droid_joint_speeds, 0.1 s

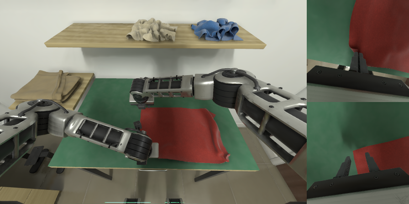R joints 74 0 -103 69 58 -68 81, 503 53 858, 34 0 -94, -1 -100 0, 44. L joints 58 22 -106 123 38 -88 107, 265 39 837, 21 0 -98, 0 -100 0, 2. Torso joints 481. Base. Head 0 50. Camera 117 0 1349, 64 0 -77, 0 -100 0

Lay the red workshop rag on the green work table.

[-0.03, -0.06, 0.00, -0.08, -0.01, 0.01, -0.01, 0.60, 0.00, 0.00, 0.00, 0.00, 0.00, 0.00, 0.00, 1.00, 0.000, 0.000, 0.000, 0.00, 0.00, 0.00]
